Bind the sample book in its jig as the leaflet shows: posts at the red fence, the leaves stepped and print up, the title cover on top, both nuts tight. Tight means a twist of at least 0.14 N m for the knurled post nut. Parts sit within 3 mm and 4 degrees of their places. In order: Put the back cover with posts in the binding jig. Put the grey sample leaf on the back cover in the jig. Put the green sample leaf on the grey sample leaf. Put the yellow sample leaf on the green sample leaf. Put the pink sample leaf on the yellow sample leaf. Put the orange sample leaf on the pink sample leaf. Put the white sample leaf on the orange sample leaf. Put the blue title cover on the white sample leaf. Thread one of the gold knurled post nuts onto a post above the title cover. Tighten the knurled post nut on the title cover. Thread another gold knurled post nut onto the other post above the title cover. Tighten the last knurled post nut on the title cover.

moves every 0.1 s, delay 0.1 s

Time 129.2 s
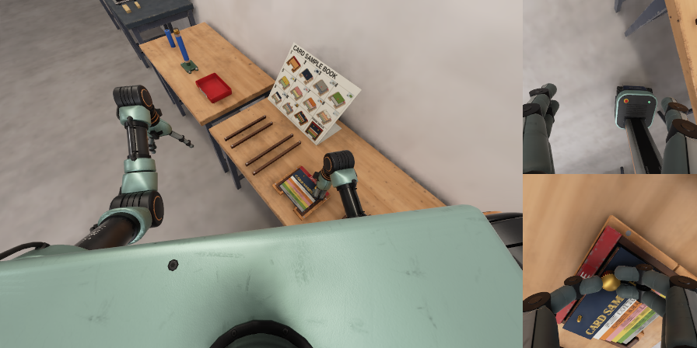C564 R561676316500600500474500403013t500483628i512513629m488514629e575625238 L409646348500600500599500513126t500575645i512426647m488426647e422610272

R500499498500553500500t500507497i500496498m500495498
R500499498501555500500t500508496i500495497m500494497
R500499499501557500500
R500499499500557501500t500510495i500492497m500491496
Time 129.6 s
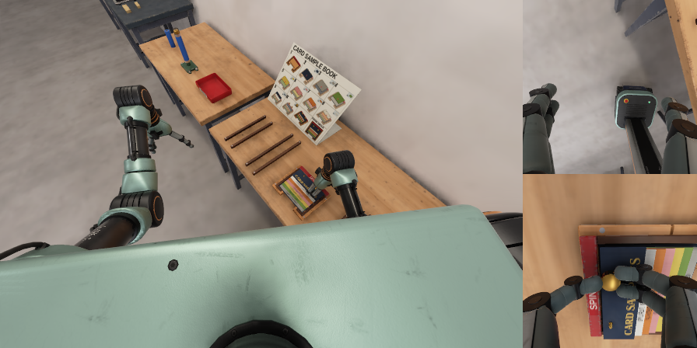C564 R561676316500600500418500443013t500483628i512513629m488515630e575625237 L409646348500600500599500513126t500575645i512426647m488426647e422610272

R500499499500556501500
R500499499500557500500
R500500499500557500500t500509496
R500500499500556500500
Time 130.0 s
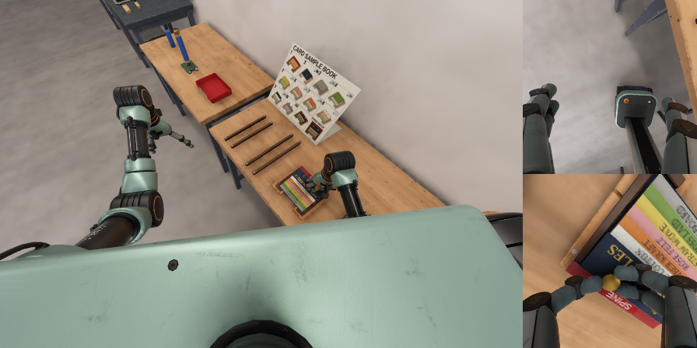C564 R561676316499600500403499525013t500484628i512513630m488515630e576625237 L409646348500600500599500513126t500575645i512426647m488426647e422610273

R500500499500557500500t500508496i500494497m500491496
R501500499500557500500
R501500499500556500500t500508497
R501500499499556500500t500507497
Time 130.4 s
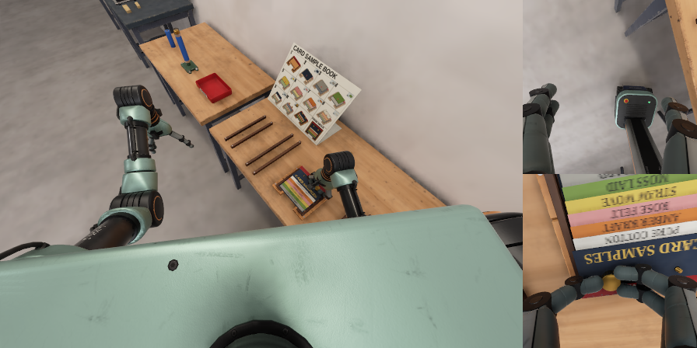C564 R561676316500600501455499589013t500484628i512513630m488515630e576625237 L409646348500600500599500513126t500575645i512426647m488426647e423610273

R500500499499557501500m500492496
R500500499500556501500
R500500499500557500500i500495497
R500500498500556500500
